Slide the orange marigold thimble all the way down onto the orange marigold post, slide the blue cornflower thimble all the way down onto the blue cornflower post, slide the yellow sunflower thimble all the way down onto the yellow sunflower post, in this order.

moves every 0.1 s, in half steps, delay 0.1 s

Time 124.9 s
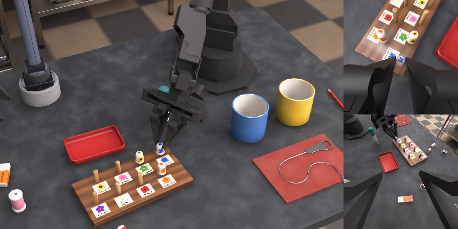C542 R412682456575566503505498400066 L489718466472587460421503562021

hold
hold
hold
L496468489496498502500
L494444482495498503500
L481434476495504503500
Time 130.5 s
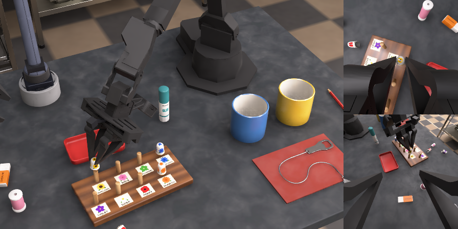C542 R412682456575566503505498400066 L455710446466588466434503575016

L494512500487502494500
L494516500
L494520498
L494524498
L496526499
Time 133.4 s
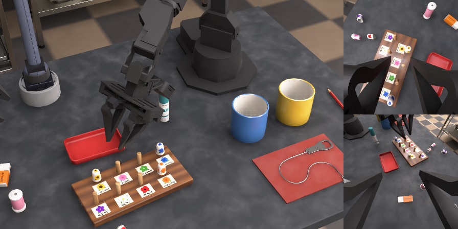C542 R412682456575566503505498400066 L468700450469587461430507571034

L537450518
L519464511
hold
hold
L501478498495498503500
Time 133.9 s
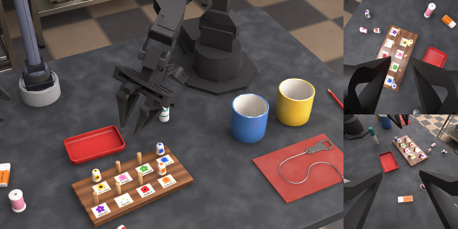C542 R412682456575566503505498400066 L474695454469588463428504569034

hold
hold
hold
hold
hold
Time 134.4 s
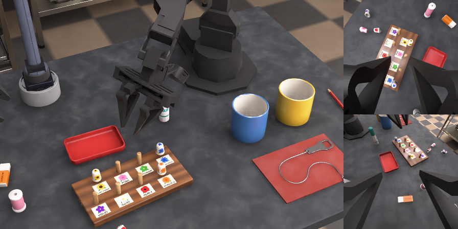C542 R412682456575566503505498400066 L474695454469588463427504569034

hold
hold
hold
hold
hold
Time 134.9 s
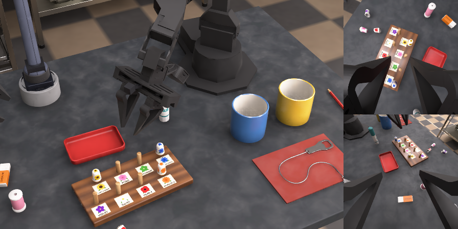C542 R412682456575566503505498400066 L474695454469588463427504569034

done
